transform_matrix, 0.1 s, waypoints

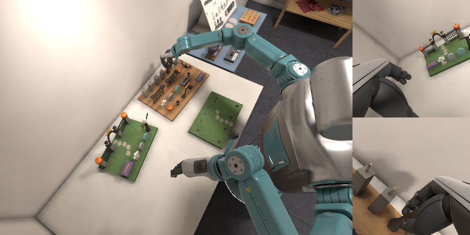R 648 -532 81, 1 1 -100, 85 -52 0, 7, tips 15 34 124, 22 55 126, 4 57 125. L 536 142 322, 0 0 -100, -100 0 0, 96, tips 15 12 123, 21 -106 124, 4 -106 125. Base. Camera 576 255 941, 2 -45 -89, -100 0 -2
right matrix: 0.524 0.852 0.007 0.648 0.852 -0.524 0.006 -0.532 0.008 0.003 -1.000 0.081; gripper: 0.007; thumb: 0.015 0.034 0.124; index: 0.022 0.055 0.126; middle: 0.004 0.057 0.125
left matrix: 0.000 -1.000 0.000 0.536 -1.000 0.000 0.000 0.142 0.000 0.000 -1.000 0.322; gripper: 0.096; thumb: 0.015 0.012 0.123; index: 0.021 -0.106 0.124; middle: 0.004 -0.106 0.125
base: 0.000 0.000 0.000

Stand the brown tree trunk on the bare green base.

right matrix: 0.524 0.851 -0.003 0.648 0.851 -0.524 -0.001 -0.530 -0.003 -0.002 -1.000 0.158; gripper: 0.000; thumb: 0.016 0.043 0.122; index: 0.021 0.047 0.123; middle: 0.004 0.054 0.124
left matrix: 0.000 -1.000 0.000 0.535 -1.000 0.000 0.000 0.142 0.000 0.000 -1.000 0.323
